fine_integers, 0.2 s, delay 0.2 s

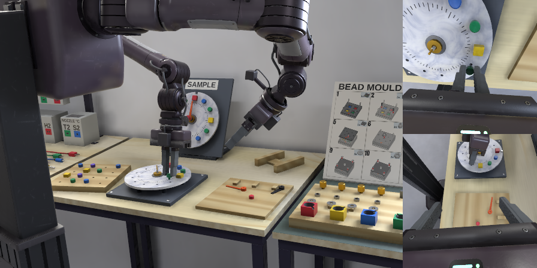R 411 -189 189, -28 64 -72, 92 40 0, 110. L 336 21 69, -21 -7 -97, 32 -95 0, 14. Base. Camera -530 -1083 571, 65 71 -27, 73 -68 -7
41056,-18904,18868,-13424,-20391,-5434,10968,33607,2084,6940,30456,5070,-3488,1440,0,0,0

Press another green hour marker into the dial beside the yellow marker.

41050,-18923,18855,-13428,-20389,-5418,10968,33615,1971,6102,30465,5086,-3484,0,10,5,2
